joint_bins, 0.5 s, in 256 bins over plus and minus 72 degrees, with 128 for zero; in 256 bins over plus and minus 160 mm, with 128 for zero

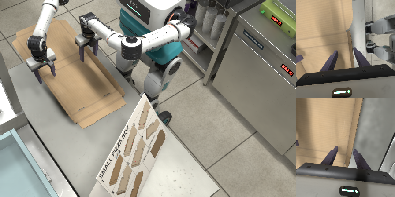R joints 89 13 -95 49 -85 87 -46, 597 -127 905, -5 1 -100, 99 -13 -5, 65. L joints 98 -4 -103 94 95 -75 -1, 358 -94 906, 5 -1 -100, -99 13 -5, 65. Torso joints 374. Base. Camera 1094 879 2417, -44 -32 -84, -71 70 10

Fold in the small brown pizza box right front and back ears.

128 128 127 128 125 124 128 129 128 128 128 128 133 128 127 129 127 128 128 128
